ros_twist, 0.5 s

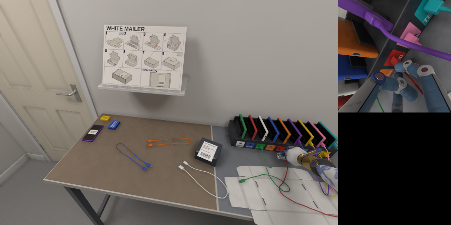R 676 -372 49, 82 -1 -57, -57 0 -82, 21, tips 0 28 100, 7 5 143, -11 15 143. Base. Camera 25 167 721, 79 13 -59, 17 -99 0

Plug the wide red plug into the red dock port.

twist: {linear: {x: -0.011, y: -0.004, z: -0.003}, angular: {x: 0.00, y: 0.00, z: 0.00}}
gripper: {position: 0.026}
thumb: {thumb_x: 0.000, thumb_y: 0.000, thumb_z: 0.003}
index: {index_x: -0.011, index_y: -0.027, index_z: -0.006}
middle: {middle_x: -0.005, middle_y: -0.011, middle_z: 0.006}
cmd_vel: {linear: {x: 0.000, y: 0.000}, angular: {z: 0.000}}
